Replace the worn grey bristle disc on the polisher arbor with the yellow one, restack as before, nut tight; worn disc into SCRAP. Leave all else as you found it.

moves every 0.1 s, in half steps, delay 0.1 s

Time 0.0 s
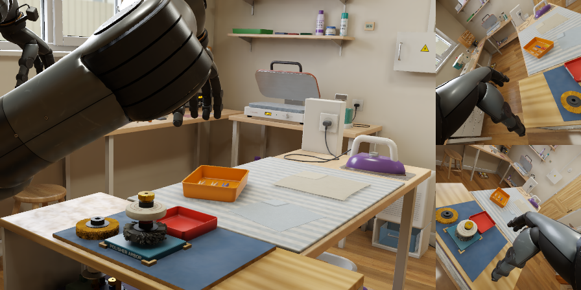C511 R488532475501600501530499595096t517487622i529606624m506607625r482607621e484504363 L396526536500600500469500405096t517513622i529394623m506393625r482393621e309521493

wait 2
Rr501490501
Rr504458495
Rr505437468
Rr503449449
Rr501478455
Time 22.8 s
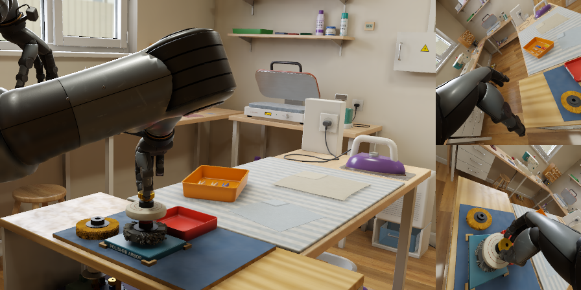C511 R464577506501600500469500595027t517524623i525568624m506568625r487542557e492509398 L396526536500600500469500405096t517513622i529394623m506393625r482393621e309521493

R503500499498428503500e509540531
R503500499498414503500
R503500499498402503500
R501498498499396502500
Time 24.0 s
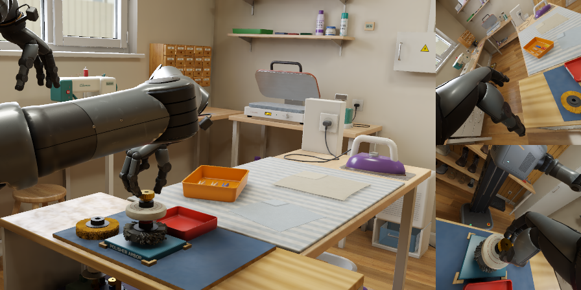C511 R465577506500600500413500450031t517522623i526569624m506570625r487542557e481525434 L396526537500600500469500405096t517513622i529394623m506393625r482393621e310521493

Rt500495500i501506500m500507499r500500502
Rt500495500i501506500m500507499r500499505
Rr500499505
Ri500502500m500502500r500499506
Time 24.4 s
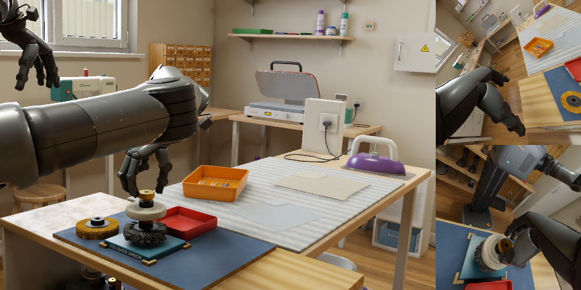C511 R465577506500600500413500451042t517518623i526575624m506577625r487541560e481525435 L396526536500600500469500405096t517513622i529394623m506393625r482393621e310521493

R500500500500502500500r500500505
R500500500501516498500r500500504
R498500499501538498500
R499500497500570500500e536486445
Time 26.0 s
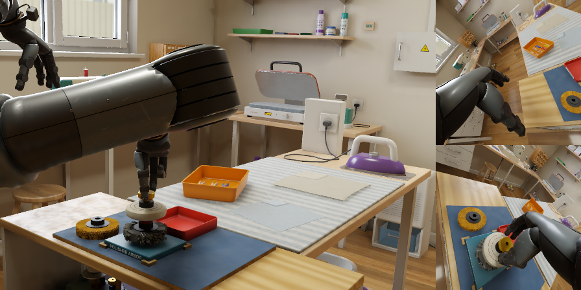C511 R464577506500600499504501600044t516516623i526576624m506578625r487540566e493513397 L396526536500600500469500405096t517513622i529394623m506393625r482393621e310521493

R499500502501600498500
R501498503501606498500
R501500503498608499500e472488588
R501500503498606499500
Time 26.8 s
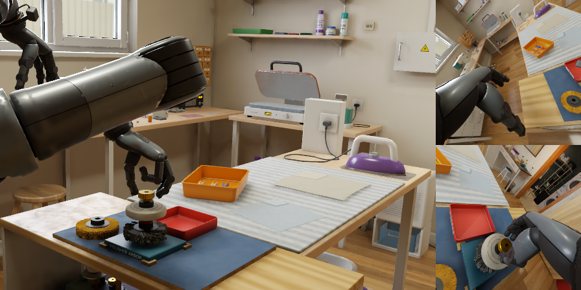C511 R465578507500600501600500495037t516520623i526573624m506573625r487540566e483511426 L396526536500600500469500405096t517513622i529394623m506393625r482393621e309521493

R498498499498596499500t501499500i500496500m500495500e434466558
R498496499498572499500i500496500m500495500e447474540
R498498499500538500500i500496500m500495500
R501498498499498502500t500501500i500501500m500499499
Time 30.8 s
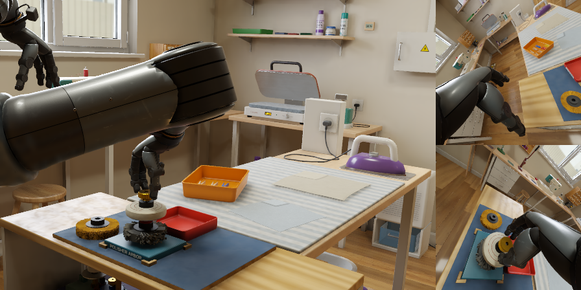C511 R464577505501600499450502587044t517516623i526577625m506577625r487540566e493512401 L396526536500600500469500405096t517513622i529394623m506393625r482393621e310521493

R499500502503572499500
R497500501503574499500
R497500501500580500500e497496512
R499500502500590500500
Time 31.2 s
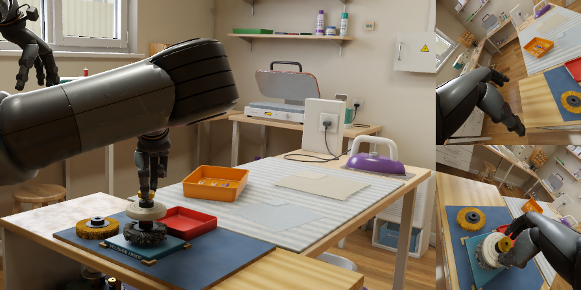C511 R464577506500600499504501600044t517516623i526577625m506577625r487540567e493512397 L396526536500600500469500405096t517513622i529394623m506393625r482393621e309521493

R498498503501600498500
R500500504501606498500e479486574
R501500503499608497500
R500498500499608497500
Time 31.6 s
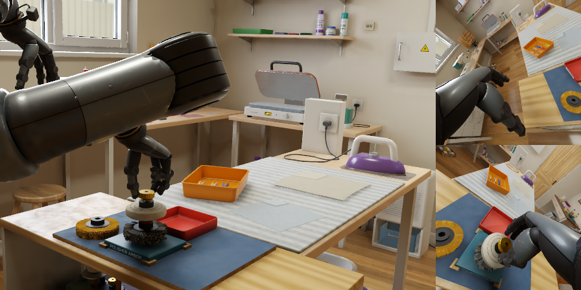C511 R464577506499600500572500569044t517516623i526577625m506577625r487540567e490510408 L396526536500600500469500405096t517513622i529394623m506393625r482393621e309521493

R500498500498608499500t500505500i500495500m500494500e454490591
R500500500498606499500
R498500499498606499500i500495500m500494500
R498500499498608499500t500499500i500495500m500494500e442494572
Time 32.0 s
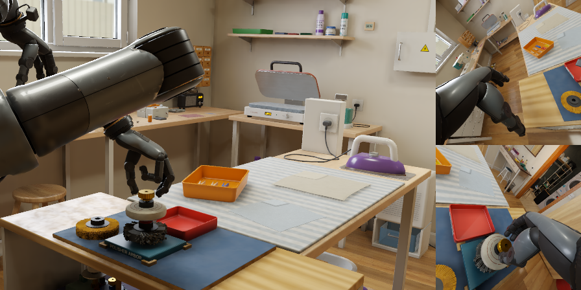C511 R464577506500600501600500495036t517520623i526573625m506572625r487540567e481508426 L396526536500600500469500405096t517513622i529394623m506393625r482393621e310521493

R498500499498596499500i500495500m500494500e435474561
R497498501498572499500i500495500m500494500e441470544
R497498501499546502500i500495500m500499499e458480526
R498498499499520502500t500501500i500499500m500498499
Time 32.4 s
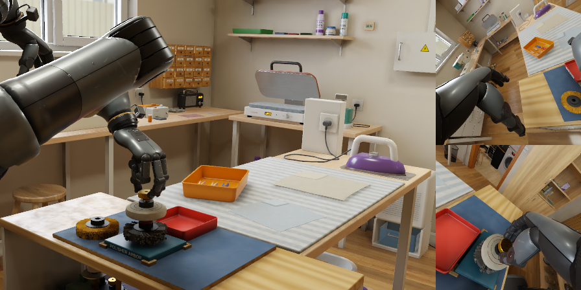C511 R465577506501600500577499437032t517519623i525567625m506567626r487540567e469504439 L396526537500600500469500405096t517513622i529394623m506393625r482393621e309521493

Rt501506499i500498499m500496498r500500499
Rt501511499i500496499m500493498r500500497
Rt501511499i500495499m500493498
Rr500500497
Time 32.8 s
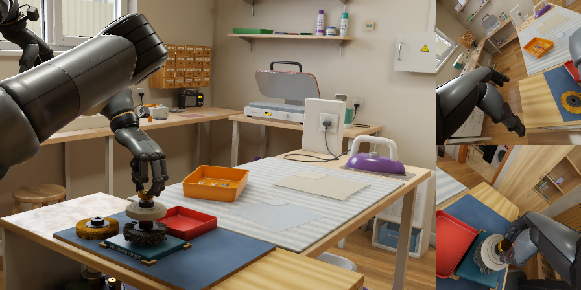C511 R465577506500600500574500433029t517521623i525567625m506567625r487540565e467503440 L396526536500600500469500405096t517513622i529394623m506393625r482393621e310521493

R498498499500498500500t500509498i500494498r500500497
R497500501500486500500t500510498i499493498m500492497r500500497e494484494
R499500502500468500500t500512497r500500497e494472487
R497498501502438501500t500511498r500500497
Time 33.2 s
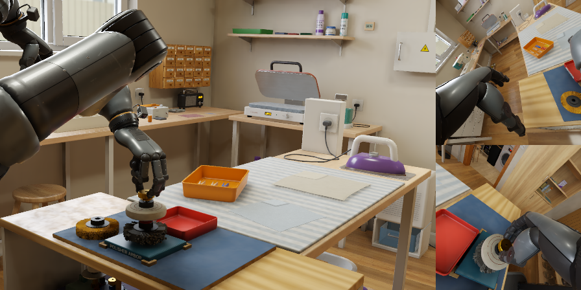C511 R465577506500600500579500439028t517522623i525566625m506566625r487540561e466502440 L396526536500600500469500405096t517513622i529394623m506393625r482393621e310521493

R499500502502410501500t500509499i500495499m500494498
R500500500500396500500t500510498i500494498m500493497r500501498
R498500499500392500500t500512497i499493498m500492497r500501498
R498500499499394502500t500514497m500492497
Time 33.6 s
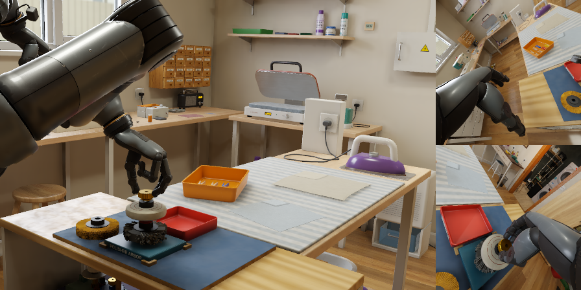C511 R464577507500600500600500503028t517521623i525566624m506566625r487541558e473498430 L396526536500600500469500405096t517513622i529394623m506393625r482393621e309521493

R497500498499394502500r500501499
R497500498501394503500e550518411
R498500496501394503500r500502499
R498500496501396503500
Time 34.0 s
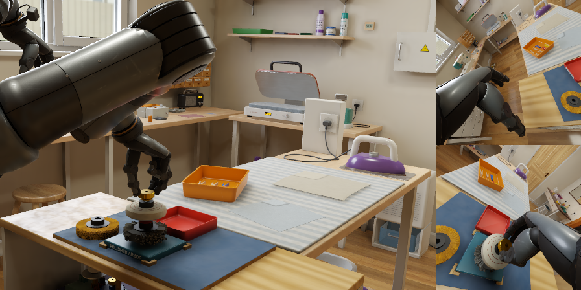C511 R464577507500600499566501575028t517522623i525566624m506566625r487542557e485500412 L396526537500600500469500405096t517513622i529394623m506393625r482393621e309521493

R498502496501398503500e521518438
R500500496501410503500
R500500496501422503500
R500502496501428503500
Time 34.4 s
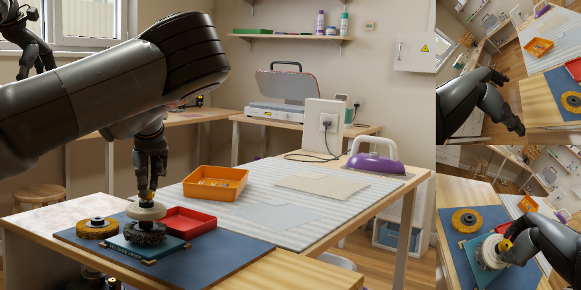C511 R463577506501600499500501600028t517523623i525567624m506567625r486543556e490504399 L396526537500600500469500405096t517513622i529394623m506393625r482393621e309521493

R502500497499430502500e508518507
R502500497499430502500e511532516
R500500496499430502500e513542524
R502500497499420502500e511548540
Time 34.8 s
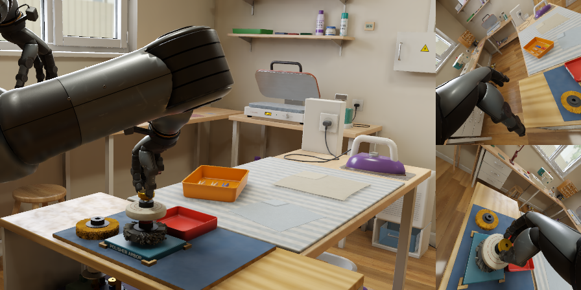C511 R464577506501600500448501585028t517523623i525567624m506567625r486543556e491508400 L395526537500600500469500405096t517513622i529394623m506393625r482393621e309521493

R502500497498406503500
R500500496498398503500
R501500498498394503500
R501498498498392503500e465528596
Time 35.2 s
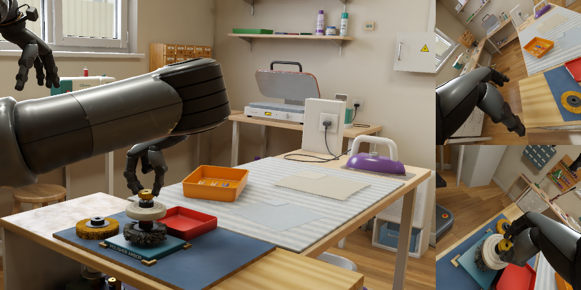C511 R464577506501600500405501530027t517523623i525567625m506567625r486543556e492517412 L396526537500600500469500405096t517513622i529394623m506393625r482393621e309521493

R501498498499394502500t500511498
R501498498500410500500t500505499i500497499m500496499
R501498498500436500500t500499500i500501500m500501500
R501498498500474500500
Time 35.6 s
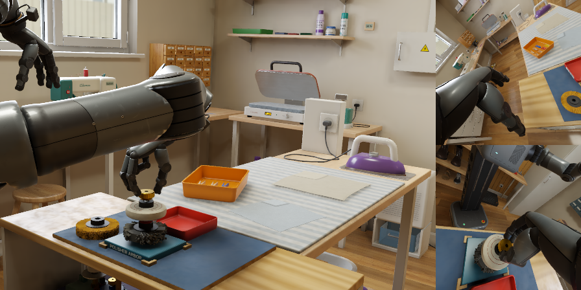C511 R464577506500600500408500460029t517522623i525567624m506567625r486543556e484523431 L396526537500600500469500405096t517513622i529394623m506393625r482393621e309521493

R501500498500514500500t500499500i500502500m500502500e505492491
R500500500498554499500t500498500i500502500m500502500
R498500499498588499500t500496500i500504500m500504500
R499500497500604500500t500494500i501508500m500508500r500498504e543474409
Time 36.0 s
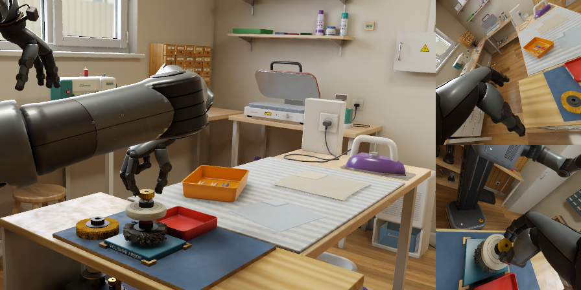C511 R464577506501600500402501480033t517520623i526570625m506570625r486543556e484522430 L396526537500600500469500405096t517513622i529394623m506393625r482393621e310521493

R499500497500608500500t500497500r500499505
R498500499500608500500r500499505
R500500500501608498500t500501500i500501500r500499506e515466413
R500500500503600499500
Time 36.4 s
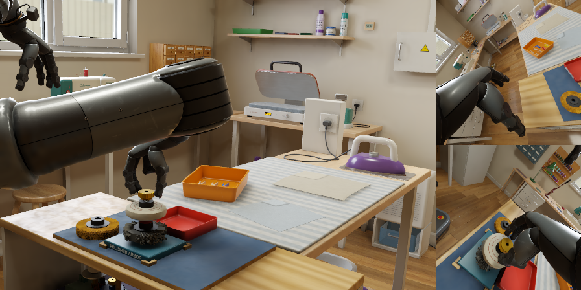C511 R464577505501600498418502557045t517516623i526577625m506577625r487542561e492517410 L396526536500600500469500405096t517513622i529394623m506393625r482393621e310521493

R497498501502586501500r500499504
R497500501502578501500e499482464
R497500501503576499500
R497498501503576499500
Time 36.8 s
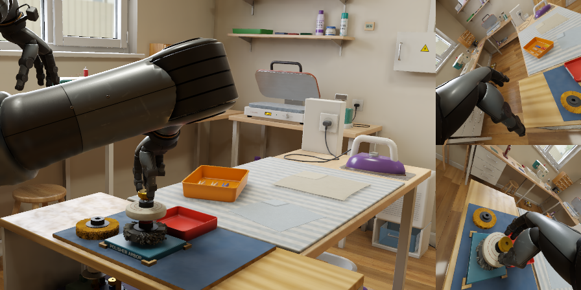C511 R464577506500600499469501595044t517517623i526577625m506577625r487540566e493511398 L396526536500600500469500405096t517513622i529394623m506393625r482393621e309521493

R497498501501578498500
R499500502500588500500
R498502503500598500500
R500500504501604498500e483488567
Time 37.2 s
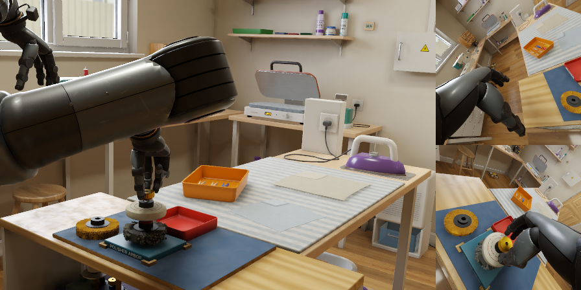C511 R464577506500600499532501595044t517517623i526577625m506577625r487540566e493511399 L396526536500600500469500405096t517513622i529394623m506393625r482393621e310521493

R499500502499606497500
R499498502499608497500e464482590
R499498502499608497500t500503500i500497500m500496499
R500500500499608497500t500505500i500495500m500494499
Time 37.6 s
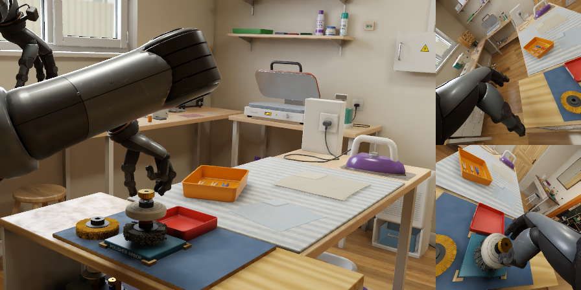C511 R464577506500600500591500543044t517517623i526577625m506577625r487540566e487508415 L396526536500600500469500405096t517513622i529394623m506393625r482393621e309521493

R500500500498608499500e447496583
R500500500498608499500t500504500i500495500m500495500
R498498499498602499500t500499500i500495500m500496500e439486566
R498500499497582501500i500495500m500496500
